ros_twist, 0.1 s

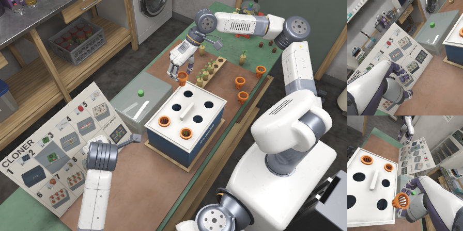R 527 -125 261, 0 0 -100, 22 98 -1, 41, tips 15 18 124, 24 74 125, 7 74 125, -10 43 56, -22 42 50. L 469 289 218, -2 1 -100, -97 24 3, 28, tips 15 -25 125, 23 -69 125, 7 -68 125, -10 -40 66, -21 -39 59. Base. Camera 37 406 1022, 41 -40 -82, -71 -71 -1

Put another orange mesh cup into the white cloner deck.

right_twist: {linear: {x: -0.120, y: 0.197, z: 0.012}, angular: {x: -0.03, y: -0.01, z: 0.10}}
right_gripper: {position: 0.026}
right_thumb: {thumb_x: 0.000, thumb_y: 0.000, thumb_z: 0.000}
right_index: {index_x: 0.000, index_y: 0.000, index_z: 0.000}
right_middle: {middle_x: 0.000, middle_y: 0.000, middle_z: 0.000}
right_ring: {ring_x: 0.000, ring_y: 0.000, ring_z: 0.000}
right_little: {little_x: 0.000, little_y: 0.000, little_z: 0.000}
left_twist: {linear: {x: 0.000, y: 0.000, z: 0.000}, angular: {x: 0.00, y: 0.00, z: 0.00}}
left_gripper: {position: 0.028}
left_thumb: {thumb_x: 0.000, thumb_y: 0.000, thumb_z: 0.000}
left_index: {index_x: 0.000, index_y: 0.000, index_z: 0.000}
left_middle: {middle_x: 0.000, middle_y: 0.000, middle_z: 0.000}
left_ring: {ring_x: 0.000, ring_y: 0.000, ring_z: 0.000}
left_little: {little_x: 0.000, little_y: 0.000, little_z: 0.000}
cmd_vel: {linear: {x: 0.000, y: 0.000}, angular: {z: 0.00}}
